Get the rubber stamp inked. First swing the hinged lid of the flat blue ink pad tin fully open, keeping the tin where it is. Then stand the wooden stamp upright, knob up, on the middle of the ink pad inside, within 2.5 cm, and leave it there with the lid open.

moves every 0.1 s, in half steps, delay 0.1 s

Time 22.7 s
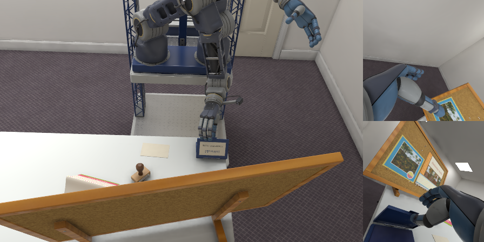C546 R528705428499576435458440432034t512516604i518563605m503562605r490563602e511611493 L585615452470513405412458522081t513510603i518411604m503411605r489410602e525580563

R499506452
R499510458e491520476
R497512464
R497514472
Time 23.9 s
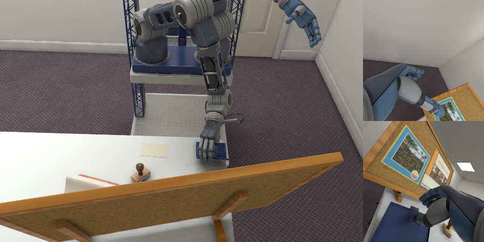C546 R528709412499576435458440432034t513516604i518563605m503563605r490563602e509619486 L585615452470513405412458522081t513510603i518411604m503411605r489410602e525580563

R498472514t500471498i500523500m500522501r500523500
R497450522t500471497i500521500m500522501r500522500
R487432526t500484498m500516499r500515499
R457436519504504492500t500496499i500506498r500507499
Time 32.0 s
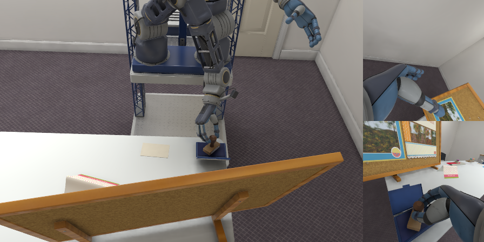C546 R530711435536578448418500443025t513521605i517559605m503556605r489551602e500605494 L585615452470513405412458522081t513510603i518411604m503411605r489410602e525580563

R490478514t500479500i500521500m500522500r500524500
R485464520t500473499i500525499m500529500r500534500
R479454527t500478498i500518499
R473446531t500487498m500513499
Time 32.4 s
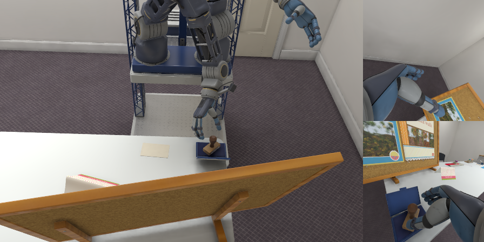C546 R526703440536577448418500443081t512493604i518586605m503587606r489588603e497599499 L585615452470513405412458522081t513510603i518411604m503411605r489410602e525580563

R467440533i500504499
R459432535
R453426537
R455428535
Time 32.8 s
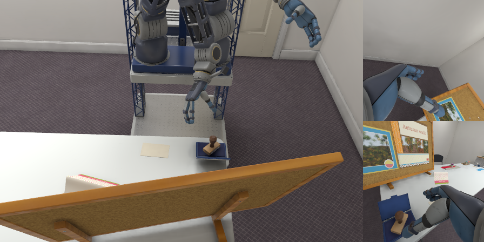C546 R518690446536577448418500443081t512490603i518589604m503589605r489590602e488587515 L585615452470513405412458522081t513510603i518411604m503411605r489410602e525580563

R459436531
R471454525
R482470516
R490486508
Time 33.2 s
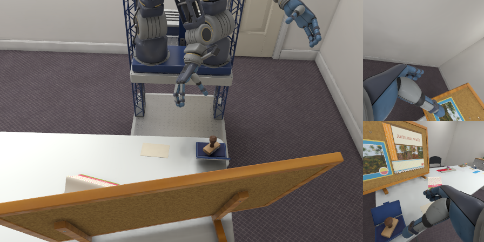C546 R512679452536577448418500443081t512490603i518589604m503589605r489590602e481581529 L585615452470513405412458522081t513510603i518411604m503411605r489410602e525580563

hold
hold
hold
hold
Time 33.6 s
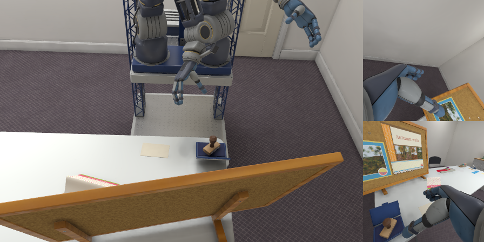C546 R511679452536578448418500443081t512490603i518589604m503589605r489590602e481581530 L585615452470513405412458522081t513510603i518411604m503411605r489410602e525580563

hold
hold
hold
hold
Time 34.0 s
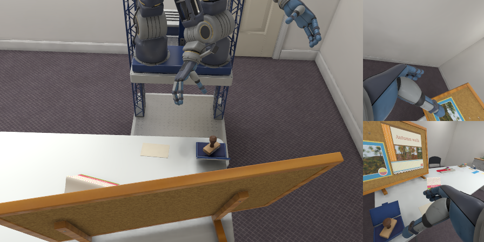C546 R511679452536578448418500443081t512490603i518589604m503589605r489590602e481581530 L585615452470513405412458522081t513510603i518411604m503411605r489410602e525580563

done
